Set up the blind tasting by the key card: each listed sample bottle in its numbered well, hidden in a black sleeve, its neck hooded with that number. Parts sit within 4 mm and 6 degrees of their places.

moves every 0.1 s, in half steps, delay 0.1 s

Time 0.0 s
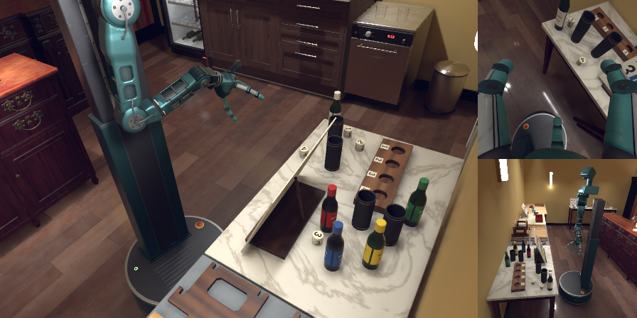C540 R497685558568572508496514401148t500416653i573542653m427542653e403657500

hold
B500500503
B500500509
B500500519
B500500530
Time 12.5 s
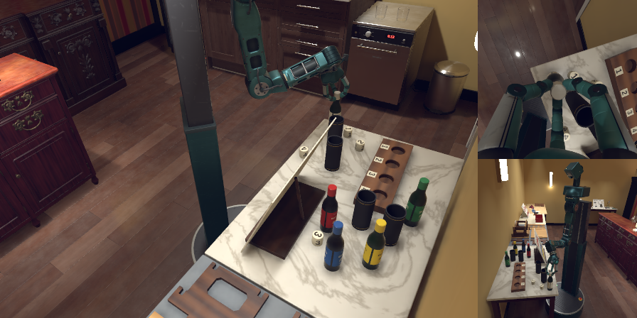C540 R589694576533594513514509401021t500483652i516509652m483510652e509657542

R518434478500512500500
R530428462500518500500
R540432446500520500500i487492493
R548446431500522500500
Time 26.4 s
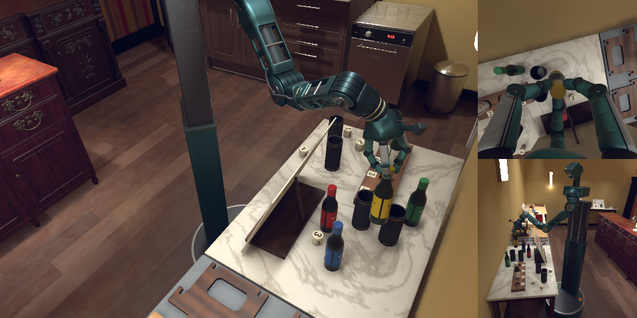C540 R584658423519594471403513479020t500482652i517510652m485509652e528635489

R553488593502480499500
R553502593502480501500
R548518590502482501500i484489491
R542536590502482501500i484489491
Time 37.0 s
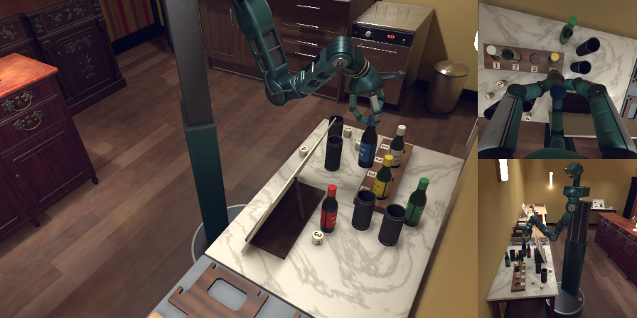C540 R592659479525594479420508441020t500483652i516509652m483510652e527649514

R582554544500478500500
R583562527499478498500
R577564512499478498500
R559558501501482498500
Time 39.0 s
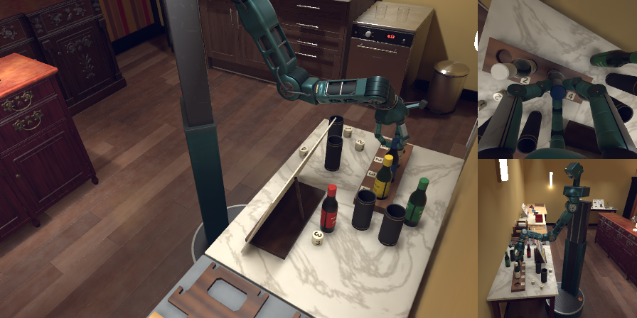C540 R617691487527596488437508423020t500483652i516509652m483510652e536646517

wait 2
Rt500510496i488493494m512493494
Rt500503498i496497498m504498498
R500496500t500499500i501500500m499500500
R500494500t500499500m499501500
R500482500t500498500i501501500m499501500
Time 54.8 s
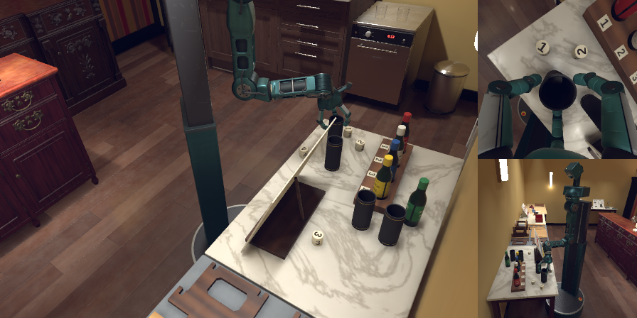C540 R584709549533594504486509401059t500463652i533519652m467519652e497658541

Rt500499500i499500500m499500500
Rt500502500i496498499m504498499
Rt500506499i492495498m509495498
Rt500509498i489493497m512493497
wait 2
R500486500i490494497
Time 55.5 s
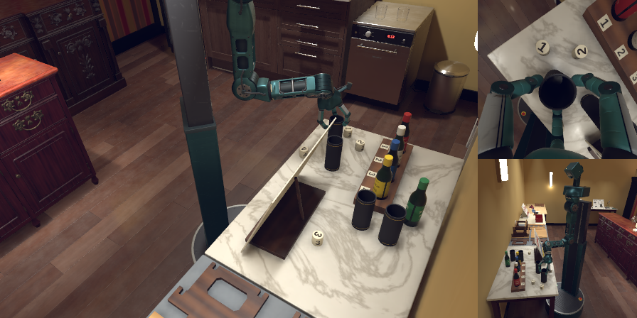C540 R584709549533594504486509401054t500465652i530517652m470518652e497658541

R502468499
R506446498500502500500
R513428496
R526414490500504500500
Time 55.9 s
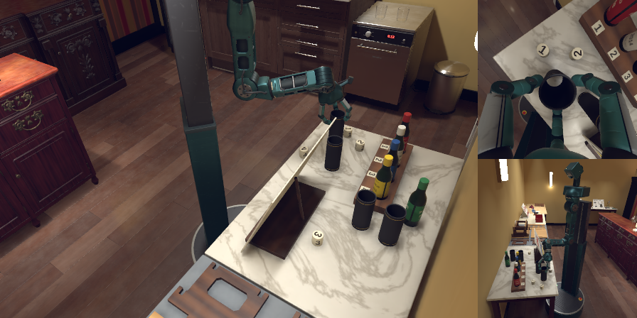C540 R584701549533594503485509402053t500465652i530517652m470518652e498658541

R540410486501506502500
R551410483501508502500
R559414480501508502500
R564418477501508502500
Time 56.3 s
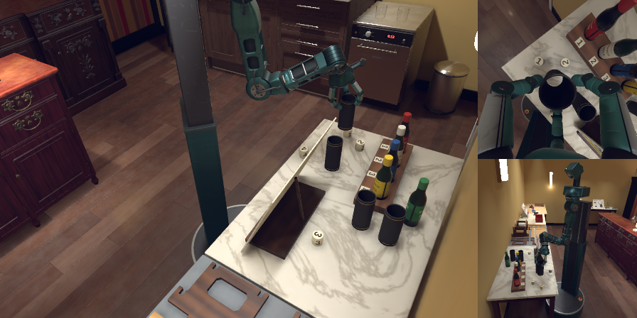C540 R593683546532595502481509402053t500465652i530517652m470517652e510657539

R568418476501508502500
R568420476498510501500
R569422473498510501500
R573426472500508500500
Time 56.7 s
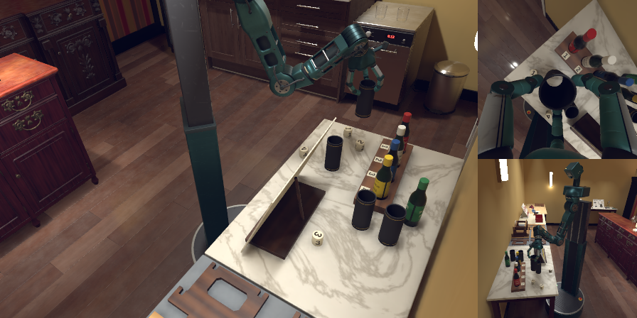C540 R607666540531595500474508404053t500465652i530517652m470517652e530653535

R574428469500508500500
R578438466500508500500
R583450463500508500500
R585474462
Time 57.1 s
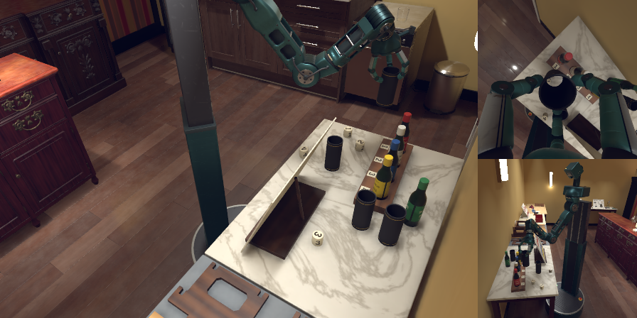C540 R623652534530595498469508405053t500465652i530517652m470517652e549642530

R581498463499504498500
R564520468499504498500
R545530476
R524526489
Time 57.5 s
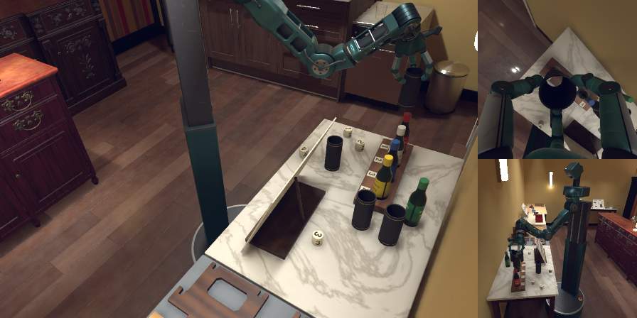C540 R638652526530595497466508406053t500465652i530517652m470517652e559633526

R508516498
R500506500
hold
hold
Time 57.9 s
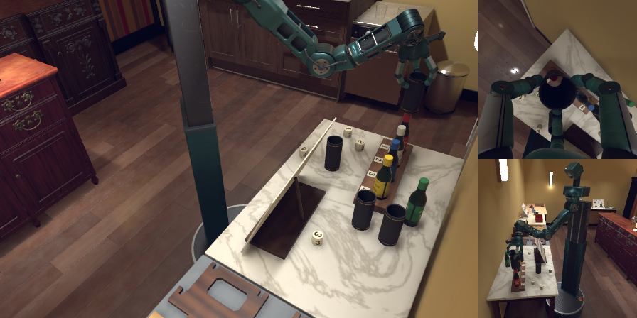C540 R640655525531595497466508406053t500465652i530517652m470517652e560632525

R500532500499500498500
R500562500501500498500
R498572501
R498562501
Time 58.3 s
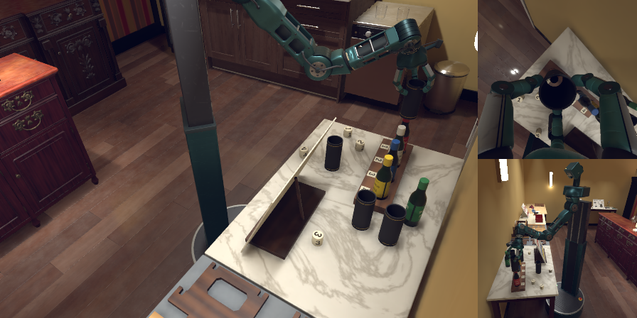C540 R640664525532595498466509407053t500465652i530517652m470517652e558635526

R500554500
R500550500
R500548500
R498552501
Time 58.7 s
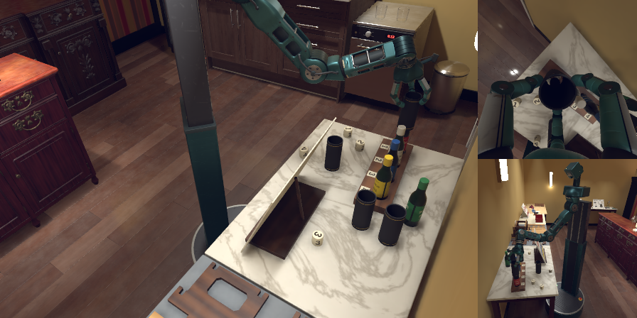C540 R640675525532595498466509407053t500465652i530517652m470517652e554638526

R498558501
R501564502i491493497
R501568502i491493497
R500566500i491493497
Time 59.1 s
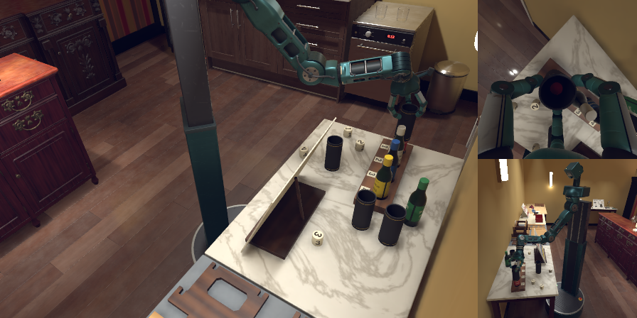C540 R640688525532595498466509407053t500465652i530517652m470517652e552639527

R500560500i491493497
R500550500i491493497
R500536500i491493497
R500522500i491493497
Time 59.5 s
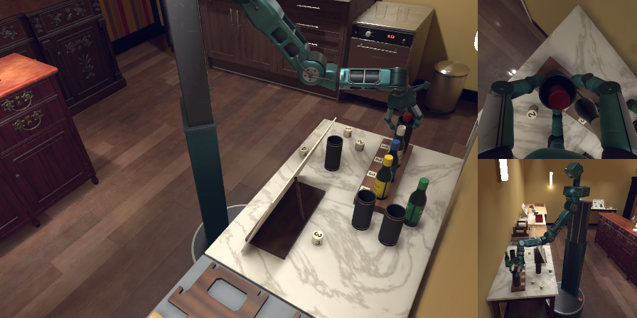C540 R640700525532595498466509407053t500465652i530517652m470517652e553639527

R500510500i491493497
Ri491493497
Ri491493497
Ri491493497
Rt500506498i493495498m508495497
Rt500502499i498498499m503498499
Rt500499500i501500500m499500500
R500498500t500499500i501501500m499501500
R500494500t500498500i501501500m498501500
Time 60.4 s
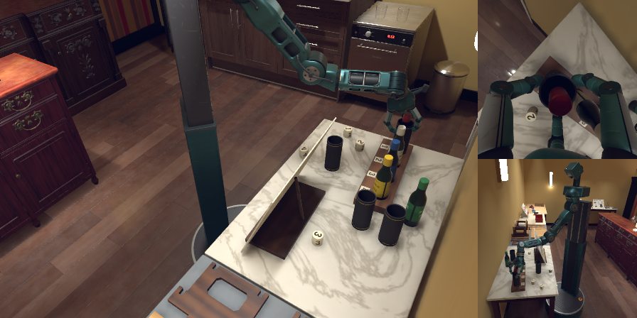C540 R640702525532595498466509407055t500464652i531518652m469518652e553639527

R500484500t500498500i502501500m498501500
R500470500t500494500i505503500m495503500
R496450499501504502500t500494500i506503500m494503500
R487436500501506502500t500495500i505503500
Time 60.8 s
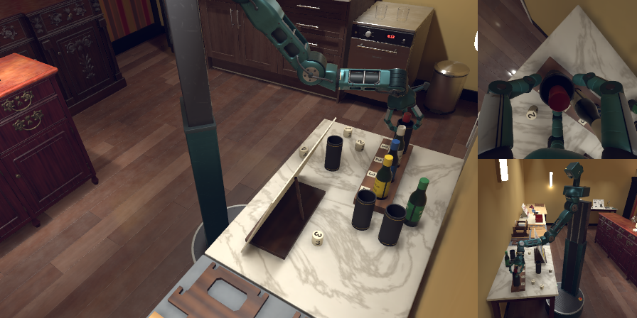C540 R640699525532595498466509407061t500461652i533519652m466519653e552639527

R463432496502510501500
R439440493503512503500
R414456490503516503500
R398470489502518501500t500498500i501501500m499501500
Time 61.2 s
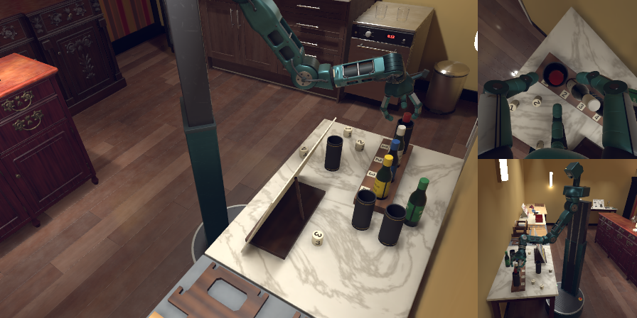C540 R633685525531595497460510409071t500456652i538522652m462522652e546644528

R390484487502520499500
R388492488502520499500t500497500i503502500m498501500
R387502486502520499500t500497500i503502500m497502500
R389510483504520499500
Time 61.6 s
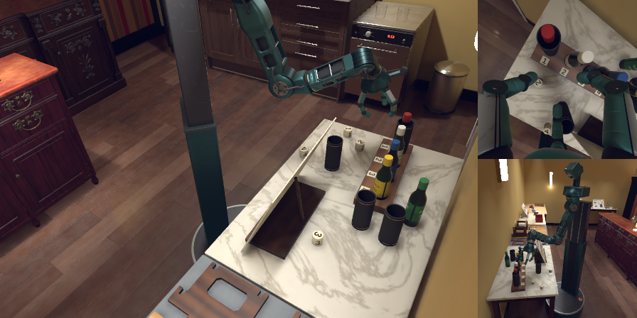C540 R611681522531595494448512416074t500454652i539522652m461523652e527653531

R392526482504522499500
R398542480502522499500
R407554482502520499500
R420560482501518498500
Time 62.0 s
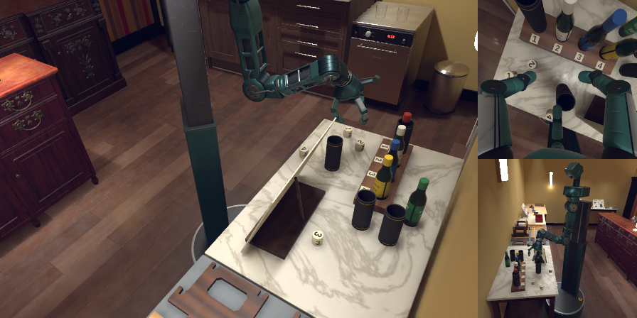C540 R589685519531595492436515425079t500452652i541524652m459524652e505658538

R440560487499514498500
R462554491500510500500
R482536495501506502500
R494520500501504502500
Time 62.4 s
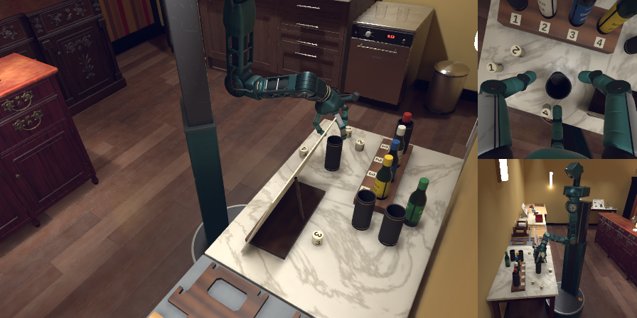C540 R576697516532594489429516432079t500452652i541524652m459524652e492657547

R500508500500502500500
hold
hold
hold
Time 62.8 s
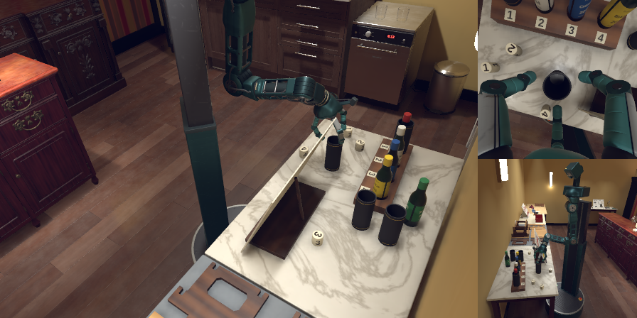C540 R575700515531594489427516433079t500452652i541524652m459524652e491657548

R500512500
R500524500t500503500i498499500m502499500
R501534502t500502500i497498500m503498500
R501536502t500506499i493496499m507496499
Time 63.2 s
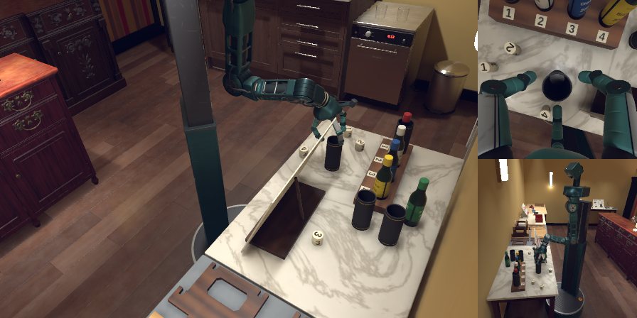C540 R575702516531594489427516433079t500453652i541524652m459524652e490657548

R500532500t500503500i497498500m503498500
R500524500t500504500i496498500m504498500
R500514500t500500501i501501501m499501501
hold
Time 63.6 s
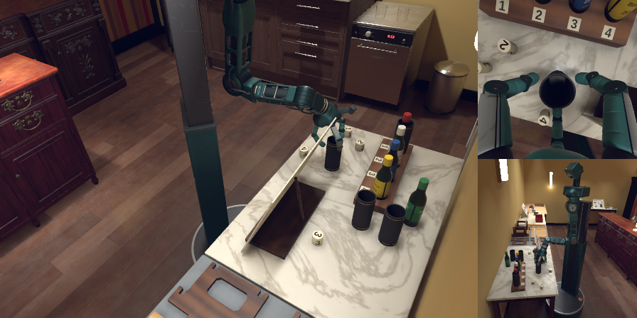C540 R575709516531594489427516433068t500457652i536521652m463521652e490657548

hold
Rt500503500i497499500m503498500
Rt500505500i495497500m505497500
Rt500505500
Rt500505500i495497500m505497500
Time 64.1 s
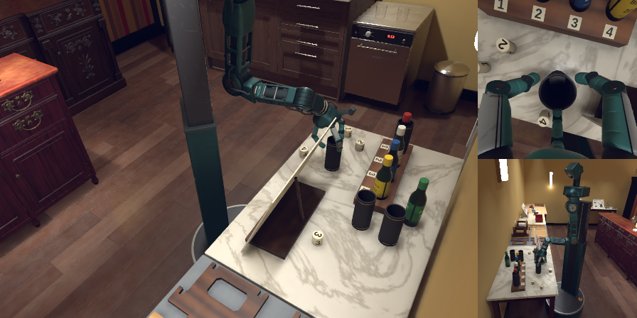C540 R575709516531594489427516433065t500459653i535520653m465520653e490657548

Rt500505500i495497500m505497500
Rt500505500i495497500m505497500
Rt500501499i498499499m502499499
Rt500504499i494497498m506496498
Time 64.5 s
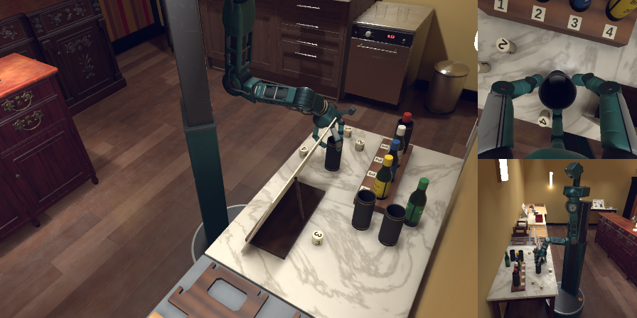C540 R575709516531594489427516433056t500464653i531518653m468518653e490657548

Rt500507497i490494496m511494496
Rt500509498i488493496m513493496
hold
Rt500508498
